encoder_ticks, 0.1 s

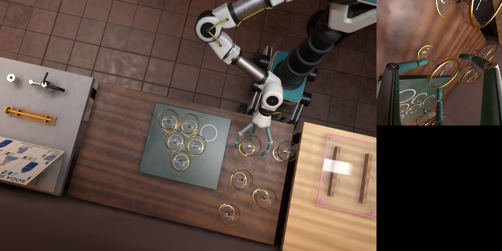R joints 55 55 -99 121 10 -65 91, 560 -192 94, 61 0 -79, 79 0 61, 105, tips 0 -42 200, 59 33 199, -58 33 199. Torso joints 442. Base. Camera 780 -413 1517, -16 -5 -99, -28 96 -1
2673,2675,921,3428,2165,1303,3081,105,0,-42,200,59,33,199,-58,33,199,442,0,0,2048

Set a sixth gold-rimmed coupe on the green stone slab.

2673,2676,921,3428,2165,1303,3082,89,0,-35,200,50,28,200,-49,28,200,442,0,0,2048
